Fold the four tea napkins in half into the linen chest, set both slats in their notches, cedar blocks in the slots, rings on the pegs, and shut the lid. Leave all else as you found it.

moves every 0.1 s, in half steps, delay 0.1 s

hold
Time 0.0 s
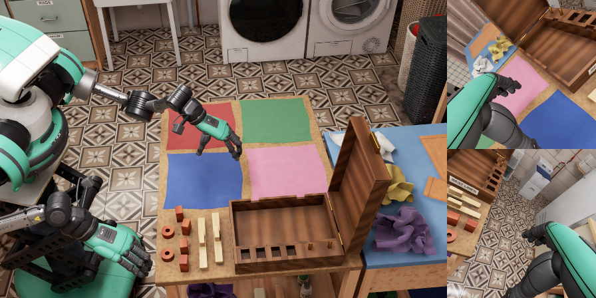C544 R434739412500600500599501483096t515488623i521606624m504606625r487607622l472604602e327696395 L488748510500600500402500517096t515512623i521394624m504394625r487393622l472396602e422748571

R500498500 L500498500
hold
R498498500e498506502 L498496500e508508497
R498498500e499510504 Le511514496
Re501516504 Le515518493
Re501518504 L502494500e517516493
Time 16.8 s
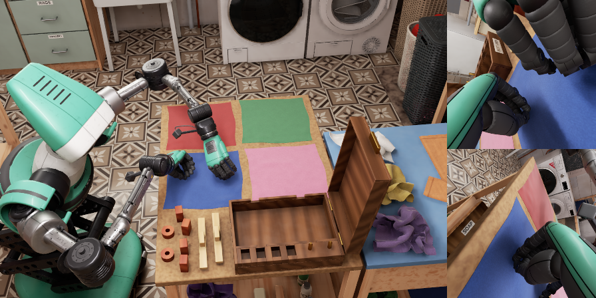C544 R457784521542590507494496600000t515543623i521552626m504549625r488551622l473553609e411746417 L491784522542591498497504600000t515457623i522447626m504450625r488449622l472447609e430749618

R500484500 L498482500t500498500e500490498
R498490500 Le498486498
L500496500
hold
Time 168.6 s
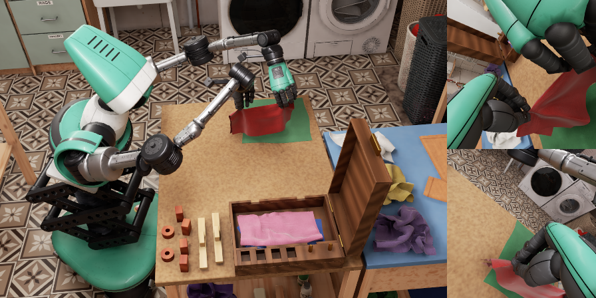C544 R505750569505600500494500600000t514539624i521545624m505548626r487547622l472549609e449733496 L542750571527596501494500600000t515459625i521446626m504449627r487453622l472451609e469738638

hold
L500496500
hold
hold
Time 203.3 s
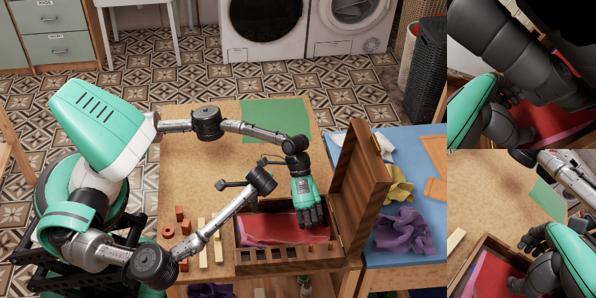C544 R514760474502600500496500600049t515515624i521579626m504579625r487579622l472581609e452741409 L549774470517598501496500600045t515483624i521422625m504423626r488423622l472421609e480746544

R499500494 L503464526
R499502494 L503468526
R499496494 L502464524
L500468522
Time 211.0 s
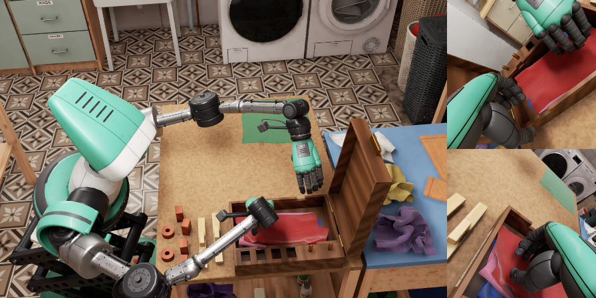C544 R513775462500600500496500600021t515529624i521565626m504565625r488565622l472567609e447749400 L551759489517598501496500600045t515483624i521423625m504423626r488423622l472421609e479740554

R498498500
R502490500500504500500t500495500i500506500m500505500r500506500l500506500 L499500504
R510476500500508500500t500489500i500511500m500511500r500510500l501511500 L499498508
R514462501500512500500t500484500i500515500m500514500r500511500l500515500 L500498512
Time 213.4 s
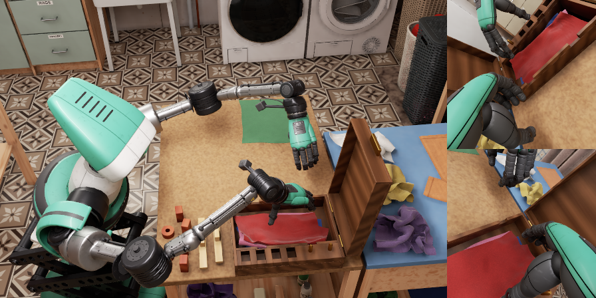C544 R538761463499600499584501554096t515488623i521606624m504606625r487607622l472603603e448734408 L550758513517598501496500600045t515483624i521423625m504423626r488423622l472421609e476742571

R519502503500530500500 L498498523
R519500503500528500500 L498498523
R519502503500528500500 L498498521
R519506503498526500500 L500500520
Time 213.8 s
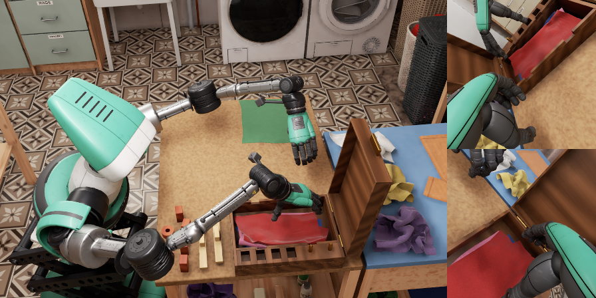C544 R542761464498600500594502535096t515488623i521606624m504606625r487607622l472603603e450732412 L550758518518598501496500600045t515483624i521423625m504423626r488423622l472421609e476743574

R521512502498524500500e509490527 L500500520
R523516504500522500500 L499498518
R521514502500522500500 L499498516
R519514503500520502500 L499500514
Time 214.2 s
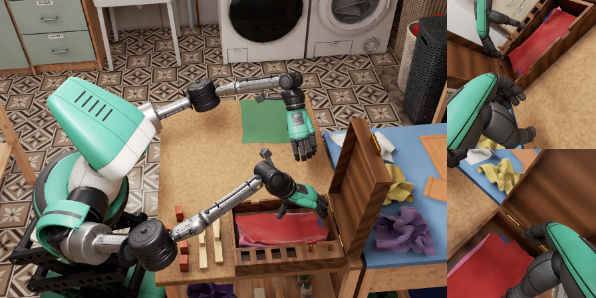C544 R547764464497600500599503515096t515488623i521606624m504606625r487607622l472603603e452731418 L550758522518598501496500600045t515483624i521423625m504423626r488423622l472421609e475743577

R517512503498518500500 L499498514
R513508502498512500500 L498498511
hold
hold
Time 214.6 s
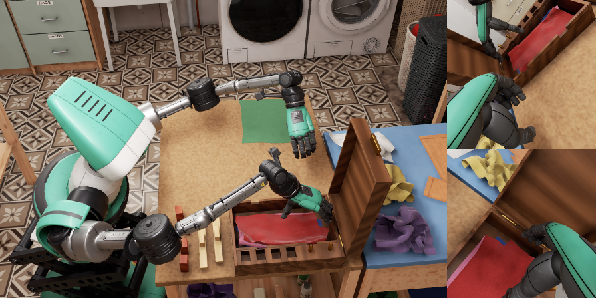C544 R550766465496600499600504506096t515488623i521606624m504606625r487607622l472603603e453731422 L550758524518598501496500600045t515483624i521423625m504423626r488423622l472421609e474743578

hold
hold
R500506498
R502514498 L500498500
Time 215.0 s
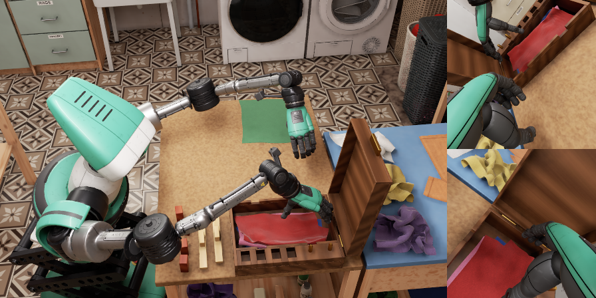C544 R550766465497600499600503507096t515488623i521606624m504606625r487607622l472603603e454731422 L550758524517598501496500600045t515483624i521423625m504423626r488423622l472421609e474743578

R501520496500500502500
R501522496501500504500
R501524496
R501526496500500502500
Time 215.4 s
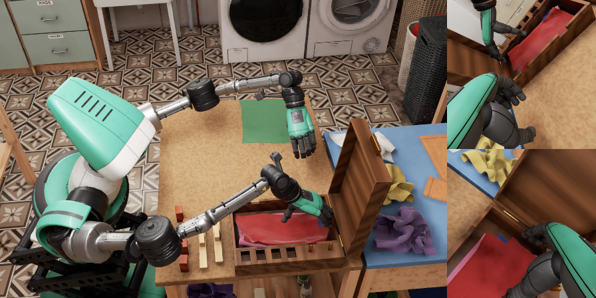C544 R550771464495600500600505507096t515488623i521606624m504606625r487607622l472603603e454733422 L550758524517598501496500600045t515483624i521423625m504423626r488423622l472421609e474743578

R501528496
R499528496500500502500
R500526498
R500524500e502504498
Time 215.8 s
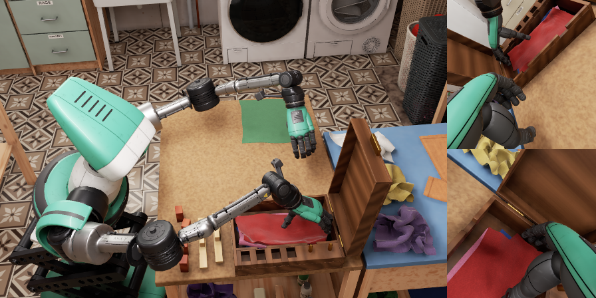C544 R550777463494600500600506507096t515488623i521606624m504606625r487607622l472603603e455737420 L550758524517598501496500600045t515483624i521423625m504423626r488423622l472421609e474743578

R500520500e499502496
R500516500e500500498
hold
hold
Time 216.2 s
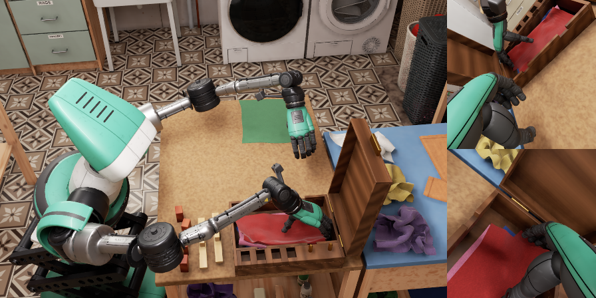C544 R551781463494600500600506507096t515488623i521606624m504606625r487607622l472603603e455737420 L550758524517598501496500600045t515483624i521423625m504423626r488423622l472421609e475743578

hold
hold
hold
R498498500
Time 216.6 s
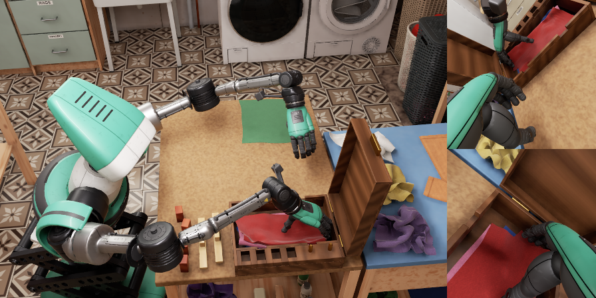C544 R551781463493600500600506507096t515488623i521606624m504606625r487607622l472603603e455737420 L550758524517598501496500600045t515483624i521423625m504423626r488423622l472421609e474743578

hold
hold
R500502500
hold
hold
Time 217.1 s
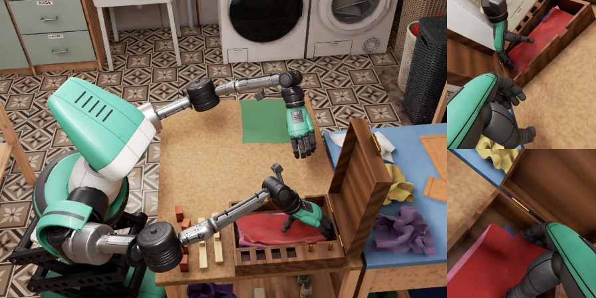C544 R550781463494600500600506507096t515488623i521606624m504606625r487607622l472603603e455737420 L550758524517598501496500600045t515483624i521423625m504423626r488423622l472421609e475743578

hold
R498502500
hold
R500502500
hold
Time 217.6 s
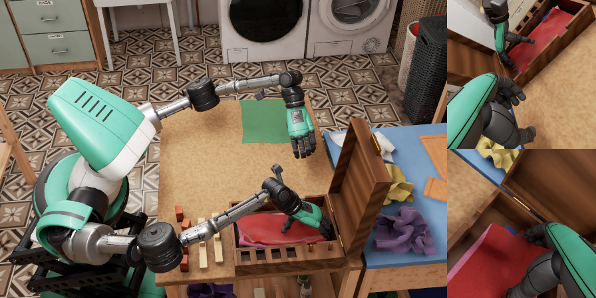C544 R550782463494600500600506507096t515488623i521606624m504606625r487607622l472603603e455737420 L550758524517598501496500600045t515483624i521423625m504423626r488423622l472421609e475743578

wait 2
R498500500
R498502500
R500502498
hold
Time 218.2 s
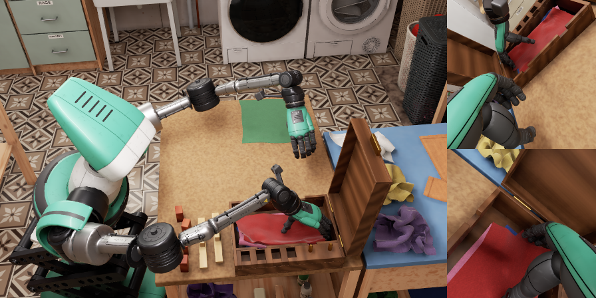C544 R550782463494600500600506507096t515488623i521606624m504606625r487607622l472603603e455737420 L550758524517598501496500600045t515483624i521423625m504423626r488423622l472421609e475743578

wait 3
R498500500
R498502500
hold
R500500500
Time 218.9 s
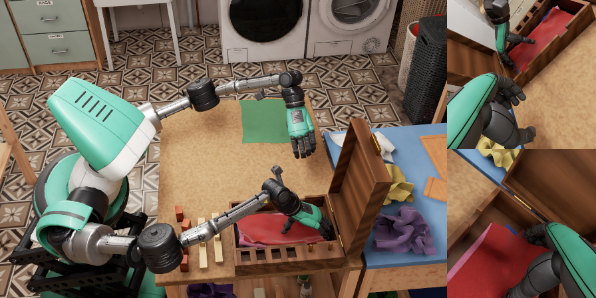C544 R550783463494600500600506507096t515488623i521606624m504606625r487607622l472603603e455737419 L550758524517598501496500600045t515483624i521423625m504423626r488423622l472421609e475743578

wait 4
R500500500
R500502500
hold
hold
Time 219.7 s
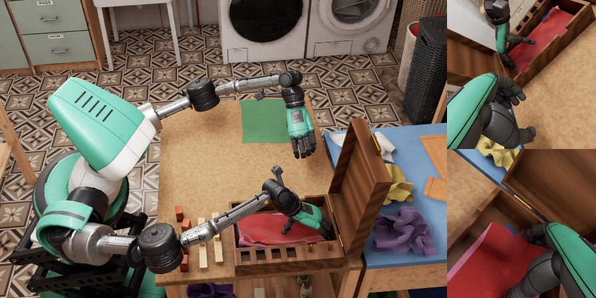C544 R550783463494600500600506507096t515488623i521606624m504606625r487607622l472603603e455737420 L550758524518598501496500600045t515483624i521423625m504423626r488423622l472421609e475743578

Rm500500501
hold
Rm501500501
R498502498
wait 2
R500502500
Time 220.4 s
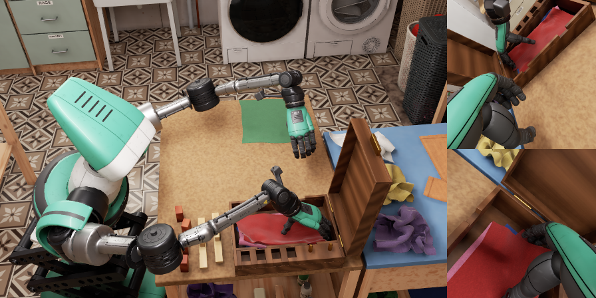C544 R550783463494600500600506507096t515488623i521606624m504606626r487607622l472603603e455737419 L550758524517598501496500600045t515483624i521423625m504423626r488423622l472421609e475743578

hold
Rm500500499
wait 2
R498502502
R499502506
R499502508m500500501
R499500508m500500501
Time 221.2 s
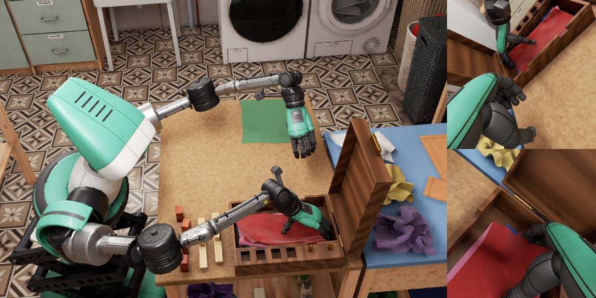C544 R550783464494600500600506506096t515488623i521606624m503607625r487607622l472603603e455737420 L550758524518598501496500600045t515483624i521423625m504423626r488423622l472421609e475743578

R497500509
R498502511
R498502511
R498502511m502499501
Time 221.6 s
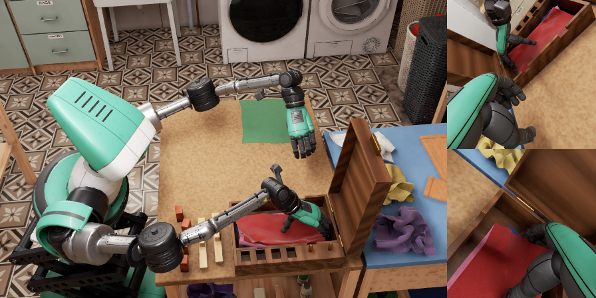C544 R550783465494600500600506506096t515488623i521606624m503607625r487607622l472603603e455737420 L550758524518598501496500600045t515483624i521423625m504423626r488423622l472421609e475743578

R498502511m502498501
R498502511
R498502511m503498500
R498502511
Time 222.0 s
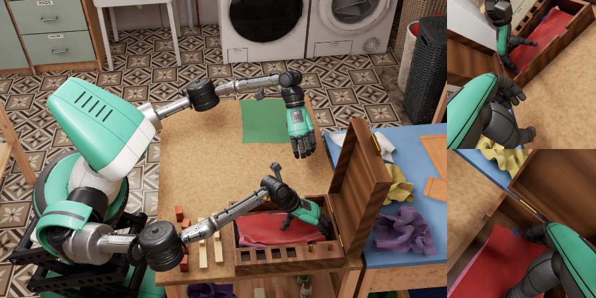C544 R550783467494600500600506506096t515488623i521606624m503607625r487607622l472603603e455737421 L550758524518598501496500600045t515483624i521423625m504423626r488423622l472421609e475743578

R498502511m503498500
R499502508
R499502508m501498501
hold
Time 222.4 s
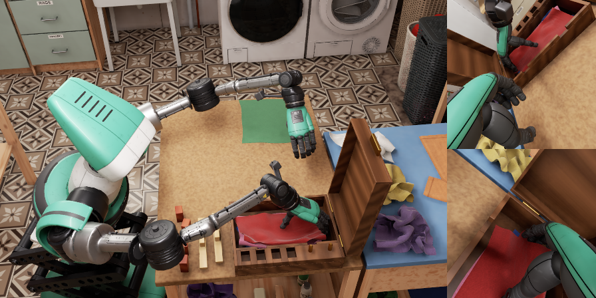C544 R550783468494600500600506506096t515488623i521606624m505606625r487607622l472603603e456737422 L550758524518598501496500600045t515483624i521423625m504423626r488423622l472421609e475743578

hold
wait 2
R499502504
R499502506
R499502508
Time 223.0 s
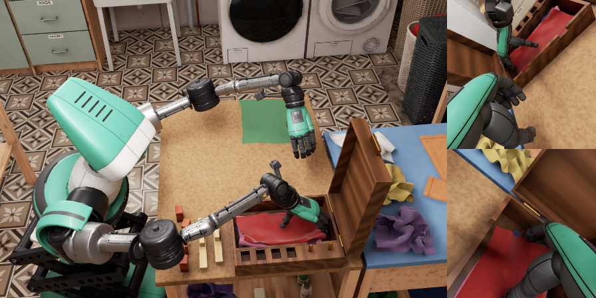C544 R550783469494600500600506506096t515488623i521606624m504606625r487607622l472603603e456737422 L550758524518598501496500600045t515483624i521423625m504423626r488423622l472421609e475743578

R497502507m501499500
R497502509
R499502508
R500502510
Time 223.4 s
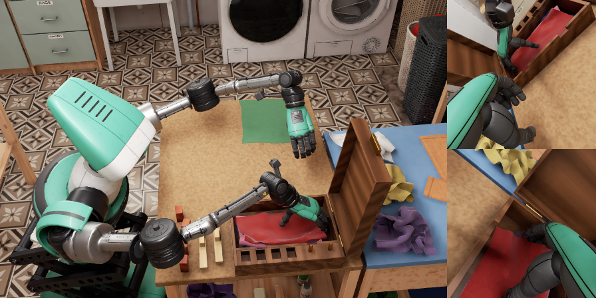C544 R550783470494600500600506506096t515488623i521606624m504606625r487607622l472603603e456737423 L550758524518598501496500600045t515483624i521423625m504423626r488423622l472421609e475743578

R498502511
R498502511
R498502511
R498502511
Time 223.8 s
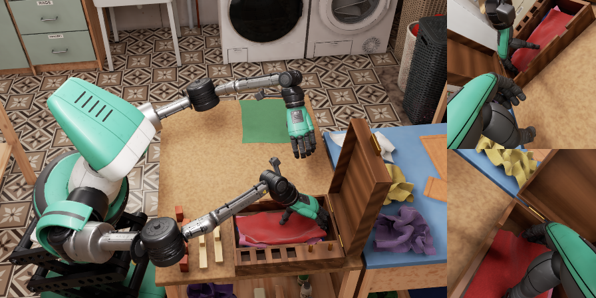C544 R550783472494600500600506506096t515488623i521606624m504606625r487607622l472603603e456737424 L550758524518598501496500600045t515483624i521423625m504423626r488423622l472421609e475743578

R498502511
R498502511
R498502511
R498502511500500502500
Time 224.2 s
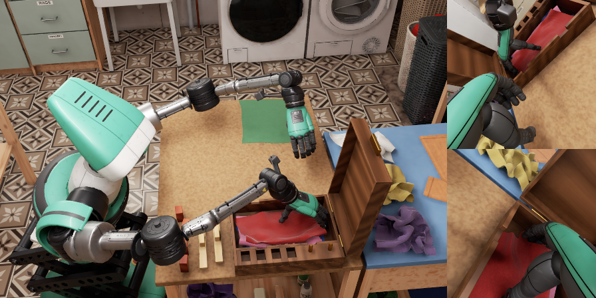C544 R549783474494600500600506506096t515488623i521606624m504606625r487607622l472603603e457737425 L550758524518598501496500600045t515483624i521423625m504423626r488423622l472421609e475743578

R500502510
R499502508
R497502509m501500501
R497502509
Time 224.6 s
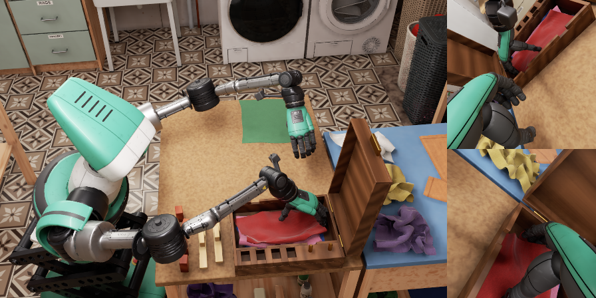C544 R550783475494600500600506506096t515488623i521606624m504606625r487607622l472603603e457737427 L550758524518598501496500600045t515483624i521423625m504423626r488423622l472421609e475743578

hold
hold
hold
R498504502500500500500m501499500
hold
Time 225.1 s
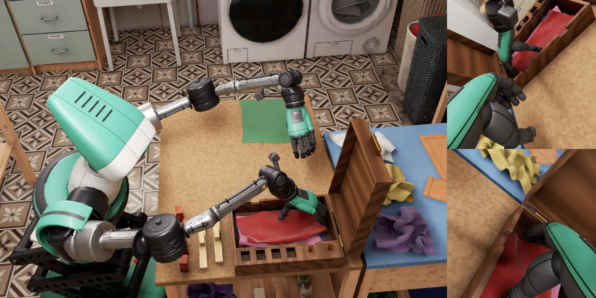C544 R549783476494600500600506506096t515488623i521606624m504607626r487607622l472603603e457737427 L550758524518598501496500600045t515483624i521423625m504423626r488423622l472421609e475743578

R498504502500498500500
R498504502500498500500m501498500
R498504500500496500500
R497502496500492500500
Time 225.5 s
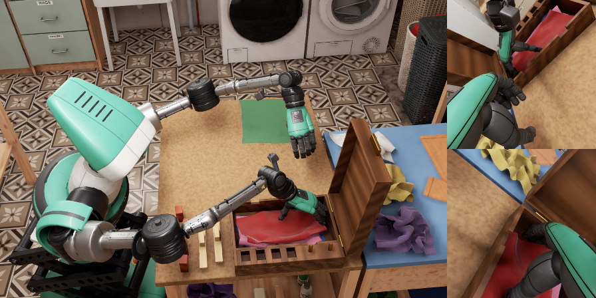C544 R549783476496600499600505506096t515488623i521606624m504607625r487607622l472603603e457737426 L550758524518598501496500600045t515483624i521423625m504423626r488423622l472421609e475743578

R497502494502490500500
R495502495502490502500
R495502497500490502500m501498501
R497502496500490502500
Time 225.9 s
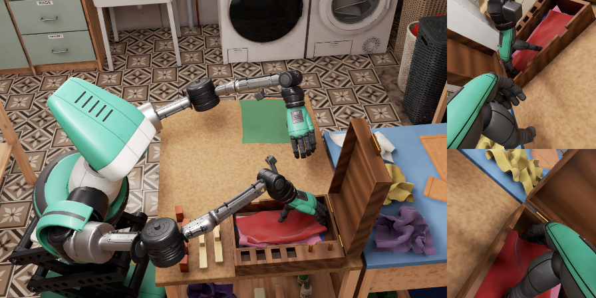C544 R549783475496600500599504513096t515488623i521606624m504607625r487607622l472603603e456738423 L550758524517598501496500600045t515483624i521423625m504423626r488423622l472421609e475743578

R497502494500490502500
R497502494500490502500
R497502494500490502500m501497501
R497502494500490502500
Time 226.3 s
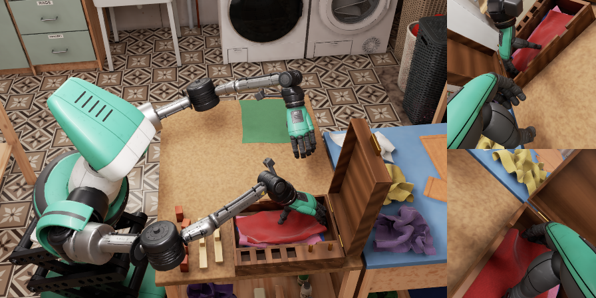C544 R548783474496600499598504520096t515488623i521606624m504608625r487607622l472603603e456739421 L550758524518598501496500600045t515483624i521423625m504423626r488423622l472421609e475743578

R495502495500490502500
R495502495500490500500m500496501
R497502494500490500500
R497502494498490502500m500496501e500500498
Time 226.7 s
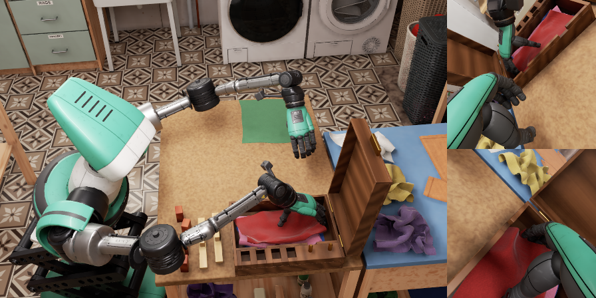C544 R548783473497600499597504526096t515488623i521606624m505607625r487607622l472603603e456740420 L550758524517598501496500600045t515483624i521423625m504423626r488423622l472421609e475743578

R497502494498490502500m500496501
R497502494500490502500
R497504494500490502500
R499504494500492502500
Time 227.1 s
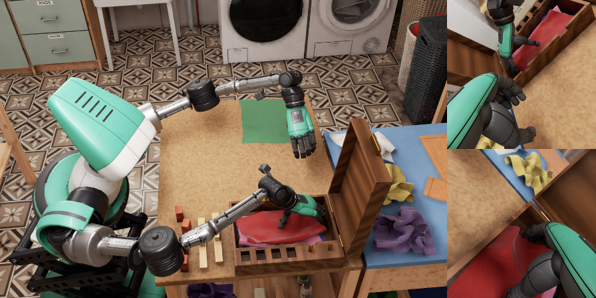C544 R548783472497600498594504533096t515488623i521606624m504607625r487607622l472603603e455740419 L550758524517598501496500600045t515483624i521423625m504423626r488423622l472421609e475743578

Rm500495500
R497502496500498502500
R498502498
Rm500496501
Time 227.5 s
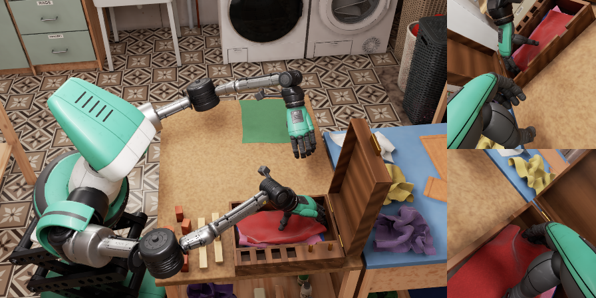C544 R548783471497600499593504537096t515488623i521606624m504606625r487607622l472603603e455741418 L550758524517598501496500600045t515483624i521423625m504423626r488423622l472421609e475743578

hold
R498492500m500497501
R498482498
R496468499m500499500
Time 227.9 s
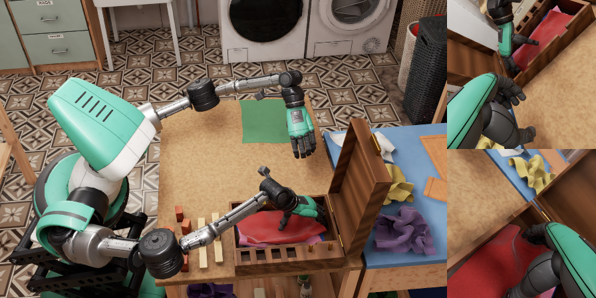C544 R547783471496600499593504537096t515488623i521606624m504604626r487607622l472603603e455741418 L550758524517598501496500600045t515483624i521423625m504423626r488423622l472421609e475743578

R496462501m500502500
R494458499m500503499
R489458496500498498500e491480494
R486458492502496498500m500502500e485476486
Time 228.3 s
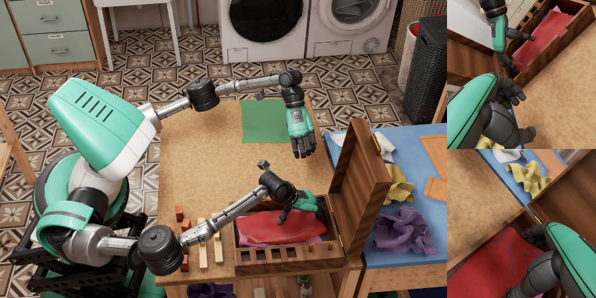C544 R547776471496600499593504537096t515488623i521606624m504605626r487607622l472603603e455738419 L550758524518598501496500600045t515483624i521423625m504423626r488423622l472421609e475743578

R482460491502496498500m500501500e487484482
R482462493501496496500e486486480
R482466493501496496500
R487470494502496498500
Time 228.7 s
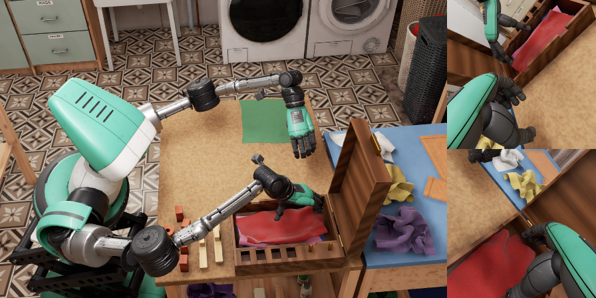C544 R544767470499600499592501539096t515488623i521606624m504606625r487607622l472603603e452734415 L550758524517598501496500600045t515483624i521423625m504423626r488423622l472421609e475743578

R489476494
R491486497500498500500
hold
hold
